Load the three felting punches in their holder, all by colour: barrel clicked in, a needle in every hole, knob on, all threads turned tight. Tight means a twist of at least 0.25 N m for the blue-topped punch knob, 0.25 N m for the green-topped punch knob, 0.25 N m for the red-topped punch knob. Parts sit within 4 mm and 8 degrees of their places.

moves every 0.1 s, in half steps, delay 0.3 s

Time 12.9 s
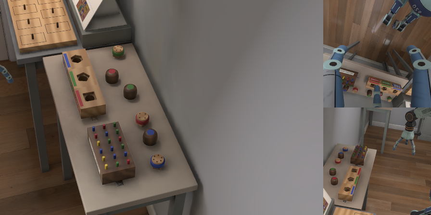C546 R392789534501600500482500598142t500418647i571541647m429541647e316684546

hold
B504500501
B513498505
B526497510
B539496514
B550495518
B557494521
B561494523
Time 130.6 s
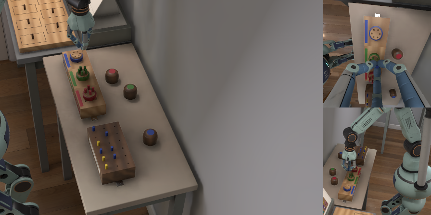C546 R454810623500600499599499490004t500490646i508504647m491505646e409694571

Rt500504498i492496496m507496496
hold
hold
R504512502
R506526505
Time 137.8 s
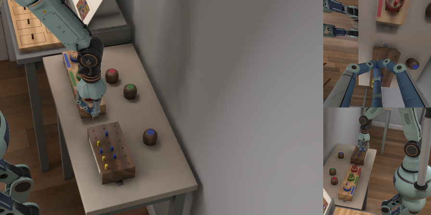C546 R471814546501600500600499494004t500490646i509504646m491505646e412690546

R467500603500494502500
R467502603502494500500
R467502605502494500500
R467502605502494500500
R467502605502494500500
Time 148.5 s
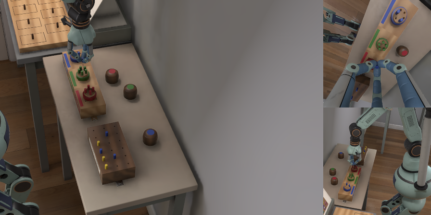C546 R457810605501600499595500531004t500490646i508505646m491505646e407690562

R470502579
R478502558502498502500
R489500531
R497500510
hold
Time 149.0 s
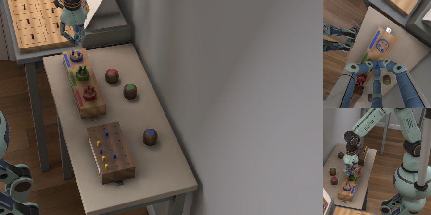C546 R447810630501600500595500532004t500490646i508505646m491505646e407694573

hold
R500514498
R502526498
R502532500
R500530500
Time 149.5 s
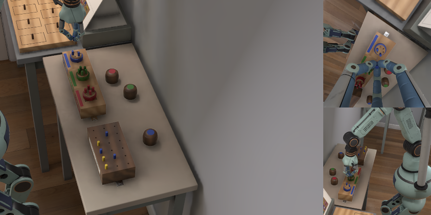C546 R446811632500600500594500533004t500490646i508505646m491505646e408695575

R500530500
R500528500
R500526500
R500522500
R500528500
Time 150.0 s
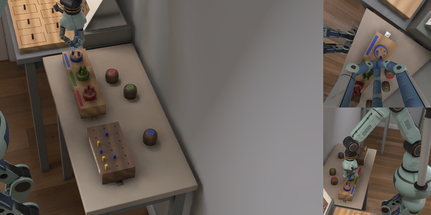C546 R447819632500600500594500533004t500490646i508505646m491505646e410698579

R500534500
R500530500
R500520500
hold
hold
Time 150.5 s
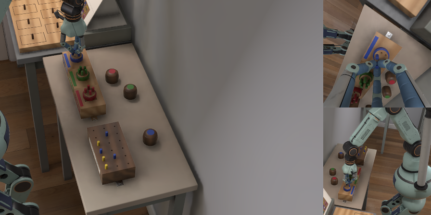C546 R447827632500600500595500533004t500490646i508505646m491505646e413701582

hold
Rt500504498i494497497m505497497
Rt500501500i499500500m501500500
Rt500498500i502501500m498501500
Rt500496500i504502500m497502500
Rm497502499
Ri503502500
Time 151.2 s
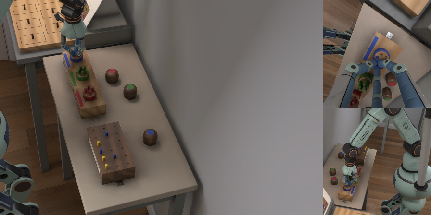C546 R447829632500600500595500533005t500489646i509505647m490506647e414702583

Rt500499500m498501500
Rt500499500
R500492500
R500478500i501500500
R508474481t500499500
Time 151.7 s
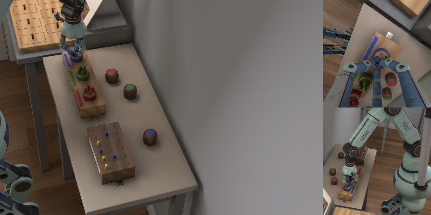C546 R447829632500600500595500533014t500485646i513508647m487508646e414702583

R520482446
R533490417
R538498403
R541500398
R540500400
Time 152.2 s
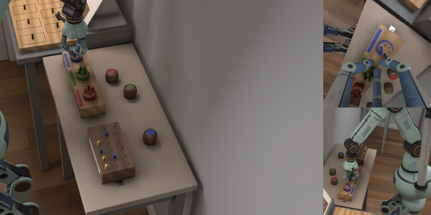C546 R449824625500600501595500533015t500484646i514508647m487508646e413699578

R541500396
R541500398
R543500396
R543500398
R543500398
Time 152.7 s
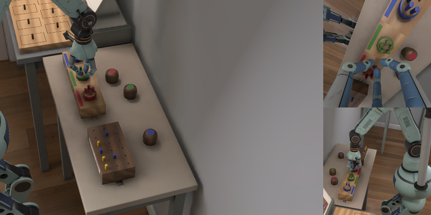C546 R461824597500600501594500533015t500484646i514508647m487508646e415695566

R540500400
R541500398
R541500398
R542500400
R543502398
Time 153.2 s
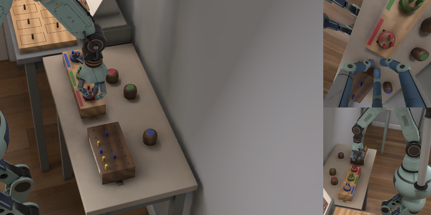C546 R472824568500600501594500533015t500484646i514508647m487508646e418694555

R538512407
R530530425
R521542452
R510540481
R500530496
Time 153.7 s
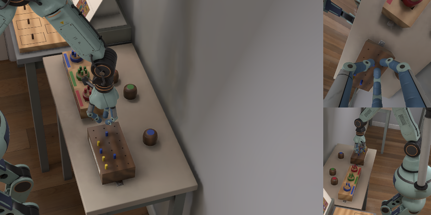C546 R482826542500600501594500533015t500484646i514508647m487508646e424697546

R498520502
R500514502
hold
hold
hold
